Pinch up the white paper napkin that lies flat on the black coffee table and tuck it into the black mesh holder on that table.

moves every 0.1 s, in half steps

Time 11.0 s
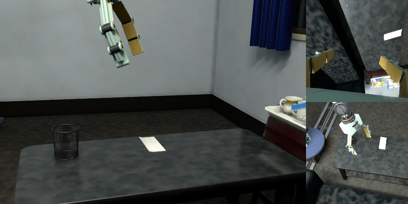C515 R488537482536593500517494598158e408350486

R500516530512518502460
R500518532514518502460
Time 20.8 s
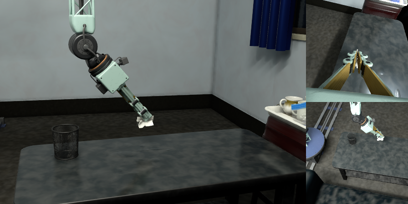C515 R494596561561575524537500407005e433417538

R422430468
R414446463
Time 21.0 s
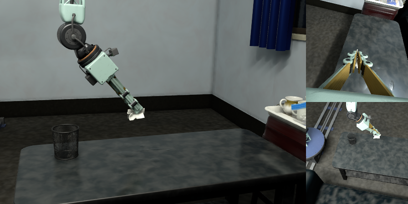C515 R485589557561576524537500407005e431408537

R408458459500500502500
R402468457496500510500
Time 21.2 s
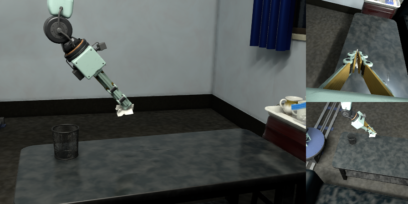C515 R475585553560576524537500407005e431403535

R398476457494500520500
R396486457490500528500
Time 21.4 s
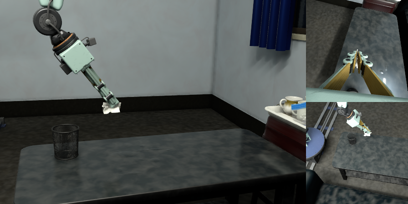C515 R464582548555581521537500407005e429397533

R396494455488500534500
R394502455486500538500
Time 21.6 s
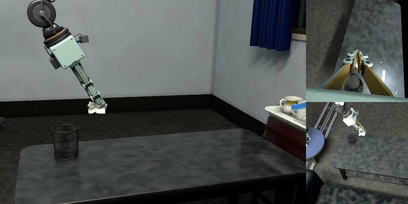C515 R453582543545588518537500407005e427392532

R396506455486500536500
R404510459488498532500
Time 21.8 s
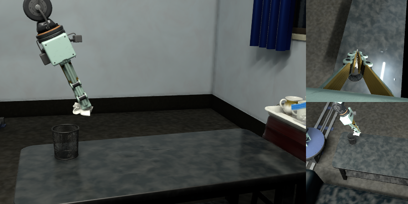C515 R442582539535593514537500407005e426387530

R416512463490500528500
R434514472492500520500
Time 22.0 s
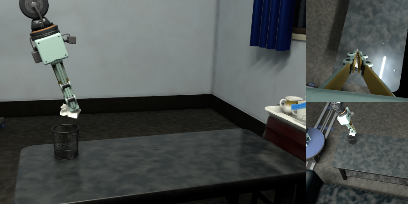C515 R433584535527596511537500407005e426386529

R452514480494500514500
R474510488
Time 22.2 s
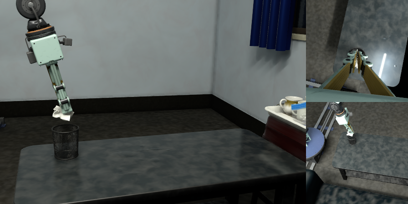C515 R429585533524597510537500407005e426386529

hold
hold
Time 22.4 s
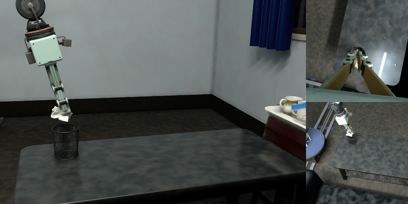C515 R429585533523597509537500407005e426387529

hold
hold
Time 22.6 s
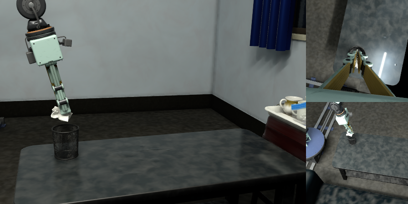C515 R429585533523597509537500407005e426386529

hold
R500522500
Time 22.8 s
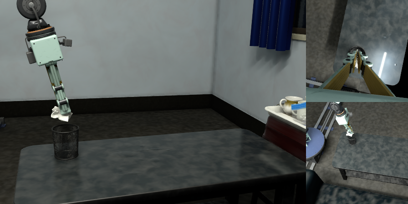C515 R429585533523597509537500407005e426386529

R502548500
R504566500
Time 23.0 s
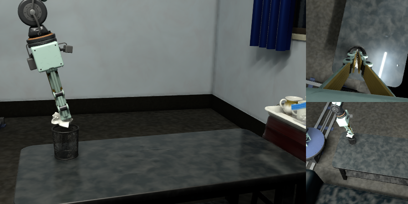C515 R429592533522597509537500407005e428391529

R504568502
R504572502
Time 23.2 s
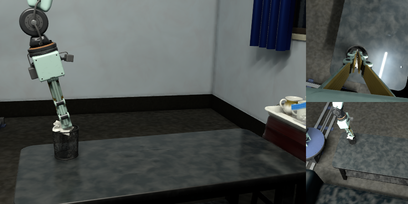C515 R429600533522597509537500407005e430399530

R504574502
R502568500
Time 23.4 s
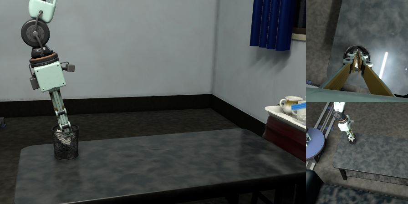C515 R430608534522597509537500407005e433408530

R502560500
R502548502
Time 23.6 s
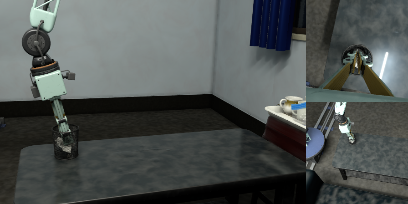C515 R430614534522597509537500407005e434415531

R502536502
R502520500
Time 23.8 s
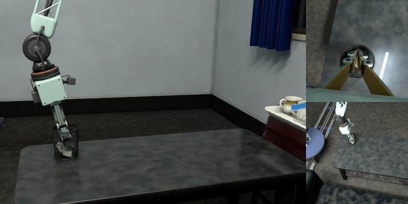C515 R430618534522597509537500407005e435419531

hold
hold
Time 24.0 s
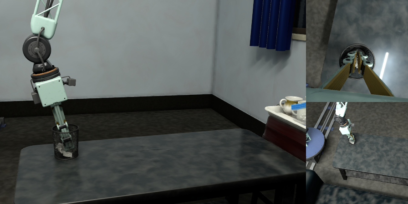C515 R430618534523597509537500407005e435420531

hold
R500500500500500500510
hold
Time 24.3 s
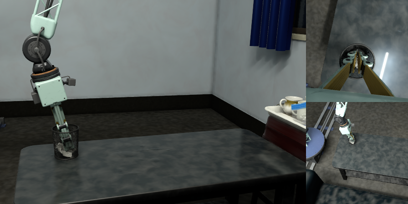C515 R430618534523597509537500407005e435420531

hold
hold
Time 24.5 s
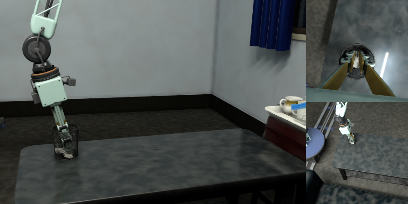C515 R430618534523597509537500407015e435420531

R500496500
R498480500
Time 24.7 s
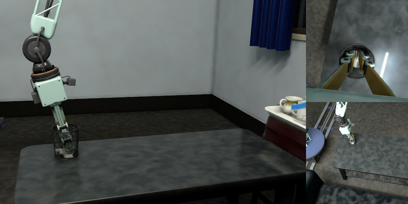C515 R430617534523597509537500407015e435420531

R498460500
R498436500
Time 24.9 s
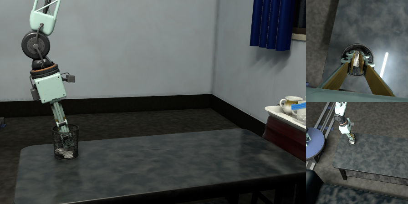C515 R430613534523597509537500407015e434416531

R496420498
R496412498
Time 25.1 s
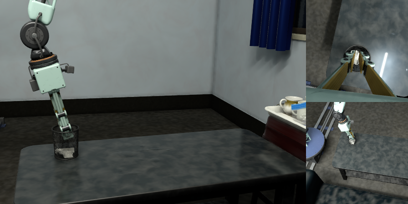C515 R430605534523597509537500407015e433407530

R494418498
R496448498
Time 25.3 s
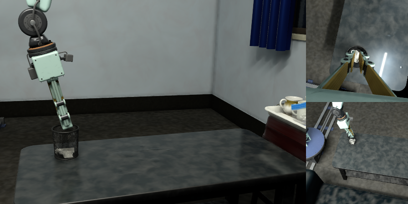C515 R429595533523597509537500407015e430397530

R500482500
R500502500
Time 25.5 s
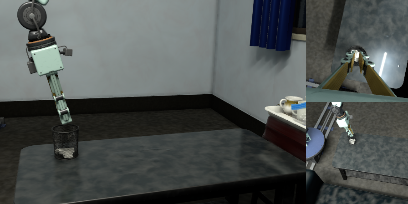C515 R429593533523597509537500407015e429395530

hold
R498494498500500500540
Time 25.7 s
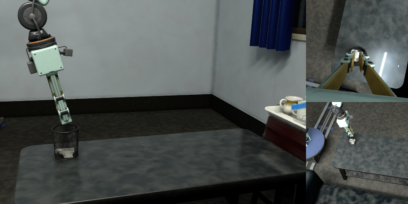C515 R429593533523597509537500407015e429395530

R488466496500500500540
R476434492500500500540
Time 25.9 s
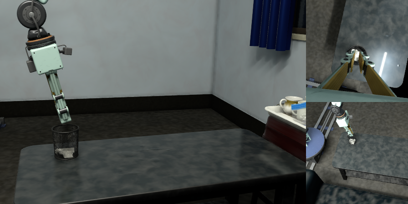C515 R428590533523597509537500407015e428392529

R474424490500500500540
R476436490500500502540
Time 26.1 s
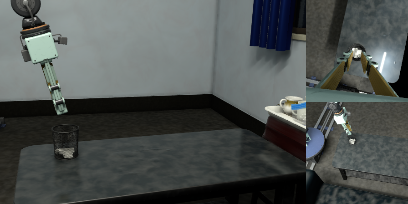C515 R425582532523597509537500407039e425383528

R486464494500500502540
R494488498500500502536
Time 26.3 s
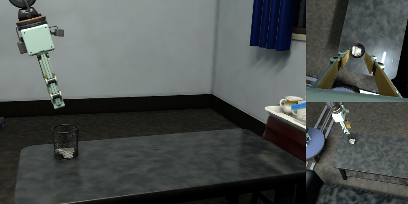C515 R423577531523597509537500407068e423378527

hold
hold
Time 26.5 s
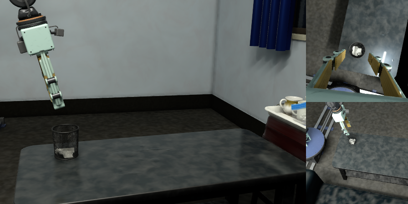C515 R423577531522597509537500407090e423378527

hold
hold
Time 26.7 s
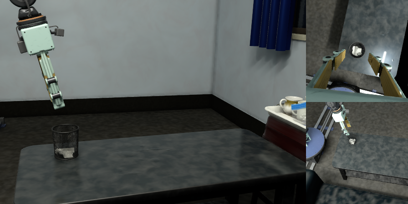C515 R423577531522597509537500407090e423378527

hold
hold
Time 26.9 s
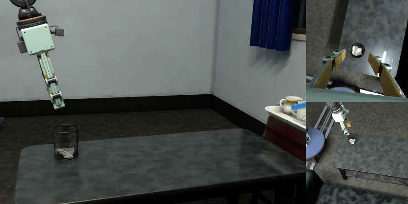C515 R423577531522597509537500407090e423378527

hold
hold
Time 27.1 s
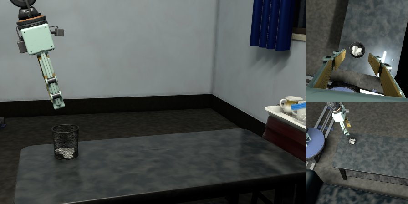C515 R423577531522597509537500407090e423378527

hold
hold
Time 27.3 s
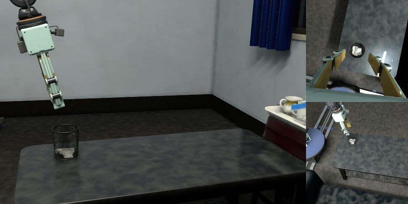C515 R423577531522597509537500407090e423378527

done
